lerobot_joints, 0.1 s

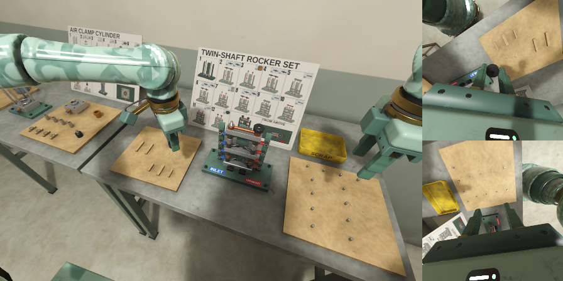R joints 91 46 -69 111 143 -137 31, 444 -210 225, 0 0 -100, -100 8 0, 50. L joints 109 48 -106 113 125 -97 47, 445 216 154, 0 0 -100, 72 70 0, 26. Torso joints 335. Base. Camera 145 22 522, 66 19 -72, 27 -96 0
{"right_j1.pos": 90.6, "right_j2.pos": 45.8, "right_j3.pos": -69.0, "right_j4.pos": 111.3, "right_j5.pos": 143.2, "right_j6.pos": -136.6, "right_j7.pos": 30.7, "right_grip.pos": 46, "left_j1.pos": 109.2, "left_j2.pos": 48.3, "left_j3.pos": -105.7, "left_j4.pos": 112.7, "left_j5.pos": 124.5, "left_j6.pos": -97.3, "left_j7.pos": 46.6, "left_grip.pos": 24, "t1.pos": 335.3, "forward.pos": 0.0, "left.pos": 0.0, "turn_left.pos": 0.0}

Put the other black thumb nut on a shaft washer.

{"right_j1.pos": 90.6, "right_j2.pos": 45.8, "right_j3.pos": -68.9, "right_j4.pos": 111.3, "right_j5.pos": 143.2, "right_j6.pos": -136.6, "right_j7.pos": 30.6, "right_grip.pos": 46, "left_j1.pos": 116.9, "left_j2.pos": 41.3, "left_j3.pos": -108.7, "left_j4.pos": 106.8, "left_j5.pos": 132.5, "left_j6.pos": -97.3, "left_j7.pos": 71.3, "left_grip.pos": 13, "t1.pos": 335.3, "forward.pos": 0.0, "left.pos": 0.0, "turn_left.pos": 0.0}
